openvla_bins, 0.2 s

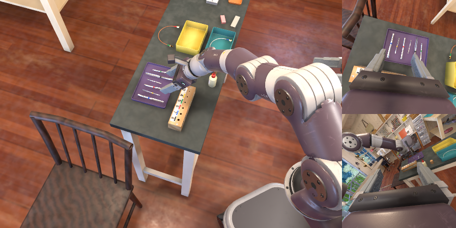R 454 -133 931, -99 -7 13, 14 -58 80, 94. L -12 -119 1133, -61 23 76, 27 -84 47, 70. Camera 1041, -1 -47 -88

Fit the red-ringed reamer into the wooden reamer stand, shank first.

128 128 128 128 128 128 255 123 128 135 128 129 130 81
